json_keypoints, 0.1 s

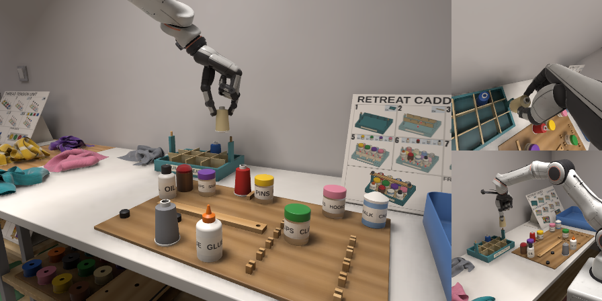R 813 -208 216, -1 0 -100, 60 -80 0, 18, tips 21 38 176, 22 92 178, 10 64 89, -14 60 80, -31 59 73. Base. Camera -17 -573 298, 89 38 -23, 39 -92 -1
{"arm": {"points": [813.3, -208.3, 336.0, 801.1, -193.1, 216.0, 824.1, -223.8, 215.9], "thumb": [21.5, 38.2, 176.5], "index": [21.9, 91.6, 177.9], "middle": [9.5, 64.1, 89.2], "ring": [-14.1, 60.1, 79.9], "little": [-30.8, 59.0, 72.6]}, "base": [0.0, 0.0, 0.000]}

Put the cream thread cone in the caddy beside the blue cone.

{"arm": {"points": [845.1, -166.0, 342.9, 837.8, -156.2, 222.9, 852.1, -174.5, 222.8], "thumb": [23.2, 55.8, 172.4], "index": [24.2, 74.7, 173.2], "middle": [9.5, 64.3, 89.3], "ring": [-14.3, 60.4, 79.5], "little": [-30.2, 58.8, 73.1]}, "base": [-0.1, -0.2, 0.000]}
